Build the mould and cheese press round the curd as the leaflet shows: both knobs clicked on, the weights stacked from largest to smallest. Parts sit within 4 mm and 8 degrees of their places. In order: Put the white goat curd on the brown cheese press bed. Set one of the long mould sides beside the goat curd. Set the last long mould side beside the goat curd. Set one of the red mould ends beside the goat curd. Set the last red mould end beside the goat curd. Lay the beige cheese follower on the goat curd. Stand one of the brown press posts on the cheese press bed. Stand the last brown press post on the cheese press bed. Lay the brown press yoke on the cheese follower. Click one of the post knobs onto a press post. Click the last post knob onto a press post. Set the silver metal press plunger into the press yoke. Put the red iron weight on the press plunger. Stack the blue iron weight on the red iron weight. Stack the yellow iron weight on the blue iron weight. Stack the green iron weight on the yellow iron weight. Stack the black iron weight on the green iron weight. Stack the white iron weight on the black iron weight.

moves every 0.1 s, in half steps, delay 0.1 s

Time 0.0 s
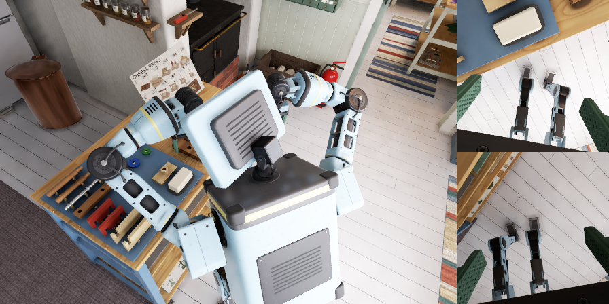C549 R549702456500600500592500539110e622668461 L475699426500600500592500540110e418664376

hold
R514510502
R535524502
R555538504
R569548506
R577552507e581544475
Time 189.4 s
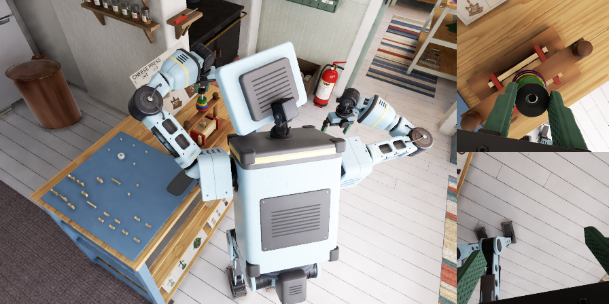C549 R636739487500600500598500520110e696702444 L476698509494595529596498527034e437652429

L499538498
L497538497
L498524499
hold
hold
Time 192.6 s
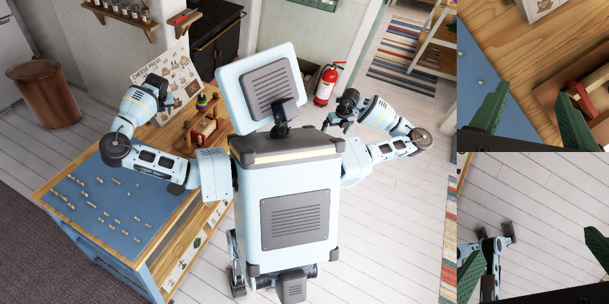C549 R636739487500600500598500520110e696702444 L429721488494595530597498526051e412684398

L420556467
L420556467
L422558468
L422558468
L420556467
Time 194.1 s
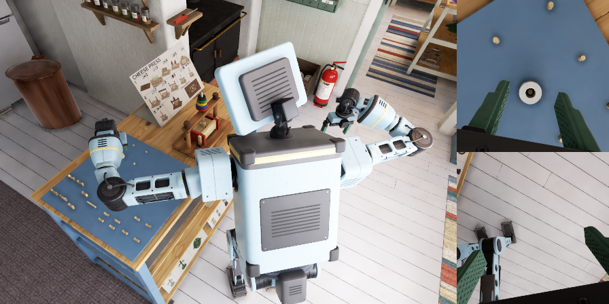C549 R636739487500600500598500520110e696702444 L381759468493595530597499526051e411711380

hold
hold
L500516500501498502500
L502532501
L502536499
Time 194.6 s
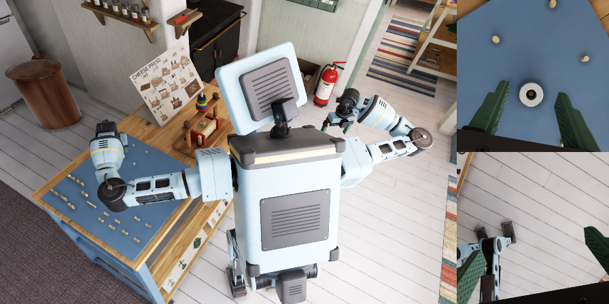C549 R636739487500600500598500520110e696702444 L381763468492595530596500527051e411712379

L500530500
L500520500
L500510500
hold
hold
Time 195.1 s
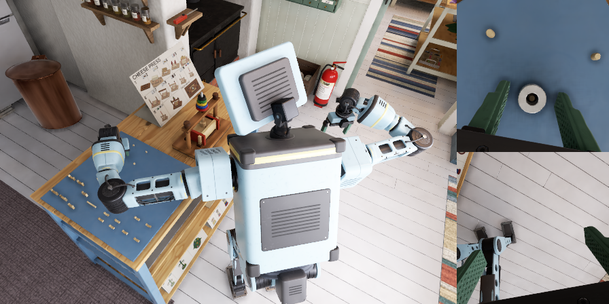C549 R636739487500600500598500520110e696702444 L381768468492595530596500527051e411713379

L500500500500500500468
hold
hold
hold
hold
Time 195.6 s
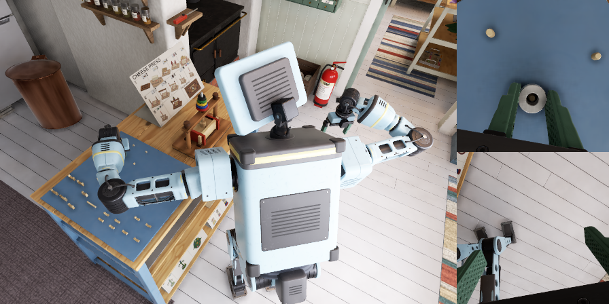C549 R636739487500600500598500520110e696702444 L381768468492595530596500527028e411713379

hold
L500496500
L500476500
L501452502
L505428504
L510412503
L517404507
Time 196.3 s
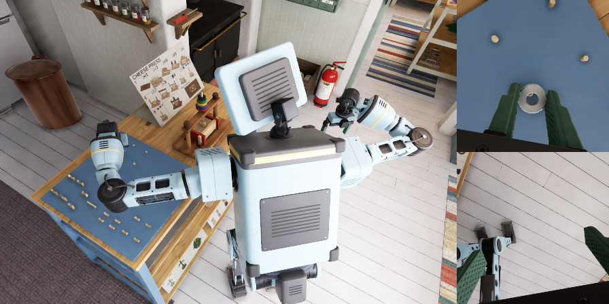C549 R636739487500600500598500520110e696702444 L382756468492595530596500527028e411712380

L526404510500500500500
L537408516
L546412520
L558420524
L567428527
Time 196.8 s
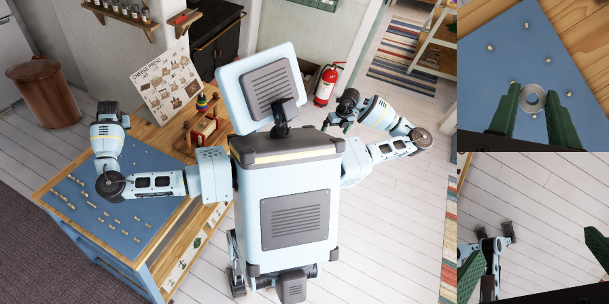C549 R636739487500600500598500520110e696702444 L391730472492595531596500527028e410701385

L575438529
L580446533e503450532
L584454534e505452537
L588462535
L589462538
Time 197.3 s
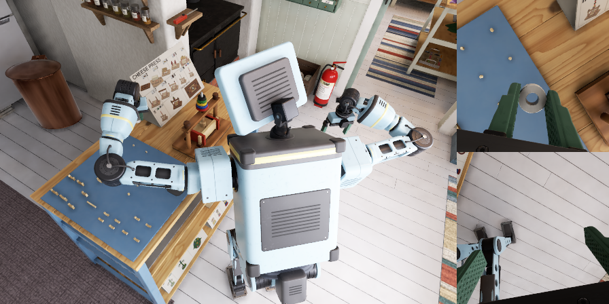C549 R636739487500600500598500520110e696702444 L412715481491595530596500527028e411687394

L589464538501502498500
L589468536
L589468536
L589468536e528444551
L589466536e532448554
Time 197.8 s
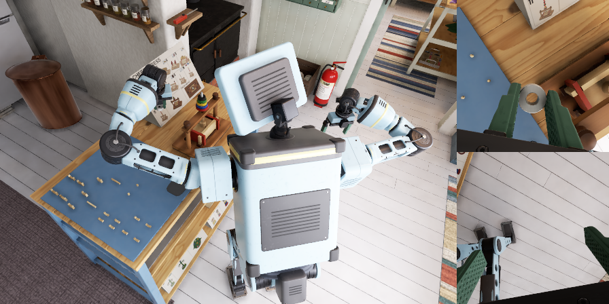C549 R636739487500600500598500520110e696702444 L437705491492595530596500526028e417670406

L589466538e538448553
L589468538e544448553
L588468535e547452552
L586468535e547456550
L576472532
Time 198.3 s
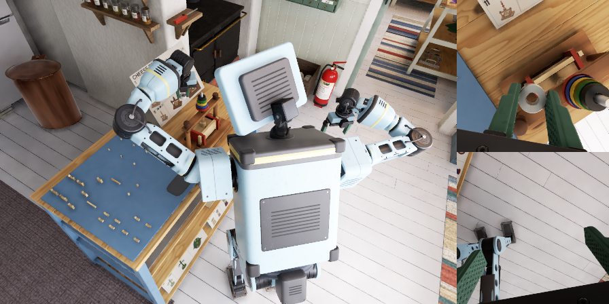C549 R636739487500600500598500520110e696702444 L461696502492595530596499526028e429657421

L565476526
L552484520
L539494516
L522508511
L511516505
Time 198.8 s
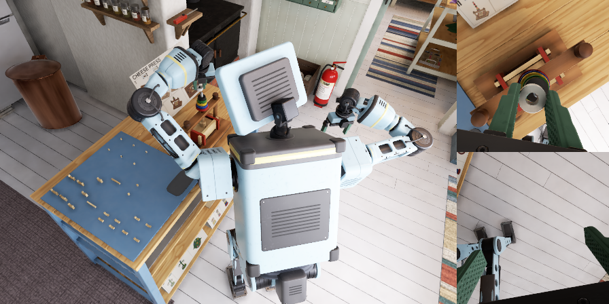C549 R636739487500600500598500520110e696702444 L476692508492595530596499526028e438651429

L502512501
hold
hold
hold
L500508500
L498516499
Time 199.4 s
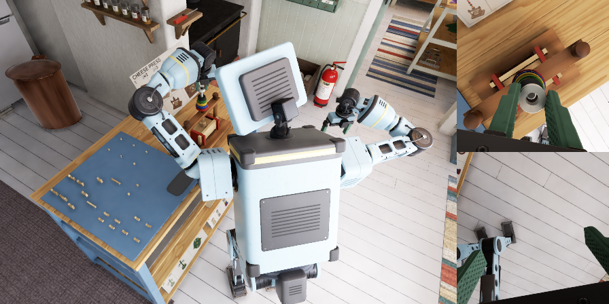C549 R636739487500600500598500520110e696702444 L476694508492595530596499526028e438652429

L498522499
L500522500
L500524500498500499500
L499526498
L499518498
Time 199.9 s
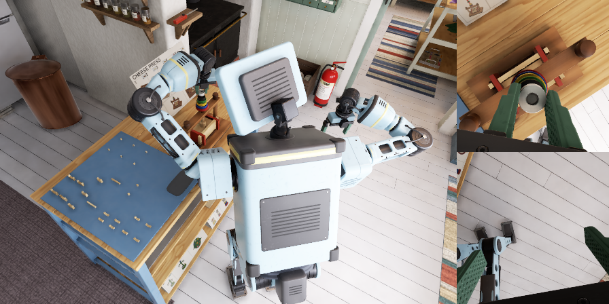C549 R636739487500600500598500520110e696702444 L476700508493595530596499526028e436654429

hold
hold
hold
L500500500500500500514
hold
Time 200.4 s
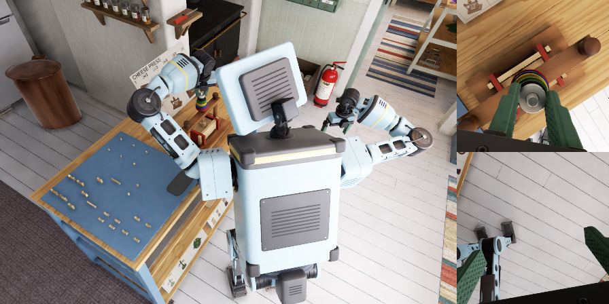C549 R636739487500600500598500520110e696702444 L476702508493595530596499526034e436654429

hold
hold
hold
hold
hold
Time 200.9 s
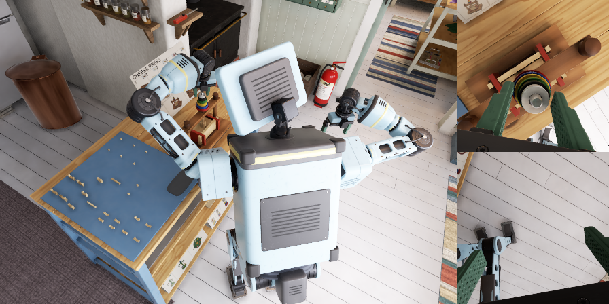C549 R636739487500600500598500520110e696702444 L476702508493595530596499526042e436654429

L500474500
L501450498500500500505
L502444488e505488491
L500452473500500500507
L498470453
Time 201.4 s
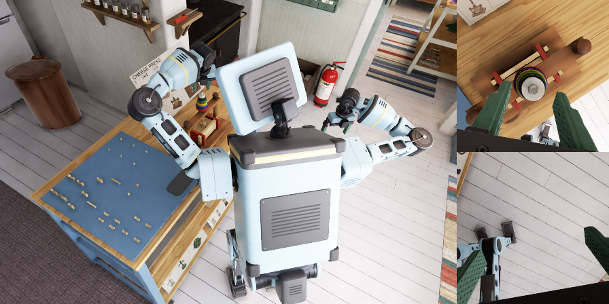C549 R636739487500600500598500520110e696701444 L476691505493595530596499526053e437651427

L499488435500500500511
L499498416
L500500406498500499510
L500502406498500499500
L499504416500500500504e472520449
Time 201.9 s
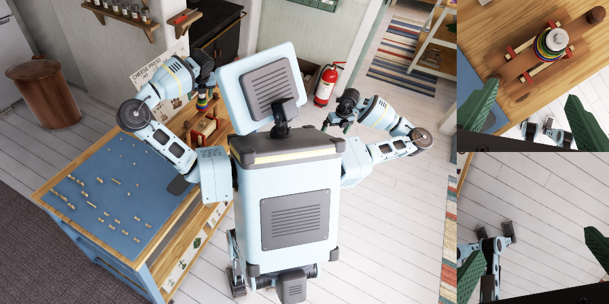C549 R636739487500600500598500520110e696702444 L476690483493595530597499526074e429653411

L500504431e476520461
L499506448e483516472
L499514468
L500518485
L501512496
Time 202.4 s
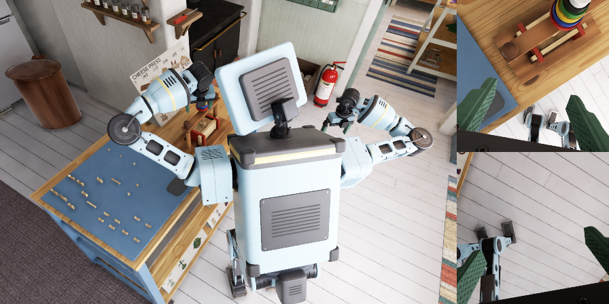C549 R636739487500600500598500520110e696702444 L477693470493595530597499526078e425657404

L500504500
hold
hold
hold
hold
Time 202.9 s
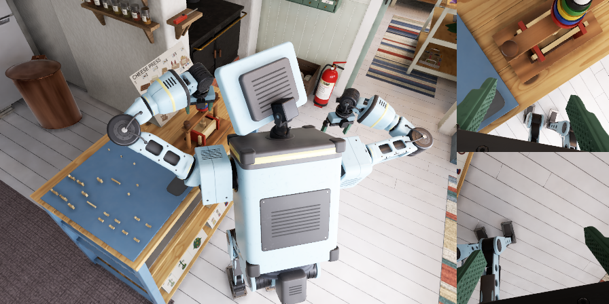C549 R636739487500600500598500520110e696702444 L477693470493595530597499526078e425657404

hold
hold
hold
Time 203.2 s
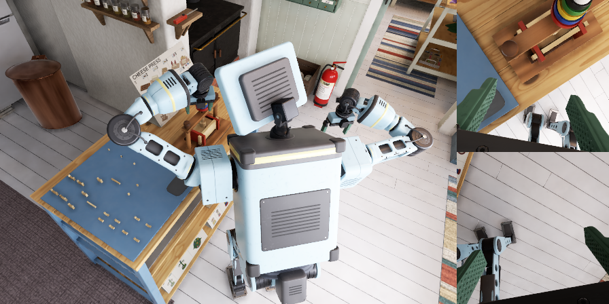C549 R636739487500600500598500520110e696702444 L477693470493595530597499526078e425657404

hold
hold
hold
hold
hold
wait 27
done
